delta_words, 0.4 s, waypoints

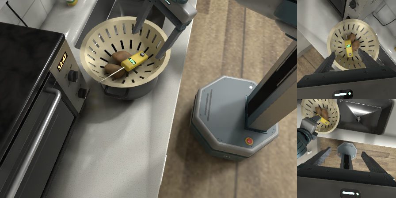R 151 311 673, 0 100 0, 23 0 97, 128. L -3 521 469, -41 91 -8, -66 -24 71, 95. Camera 730, 0 88 47, 100 0 0

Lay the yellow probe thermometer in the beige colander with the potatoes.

R right 0 tipaway 0 L right 13 up 39 near 17 tipnear 1 open 33
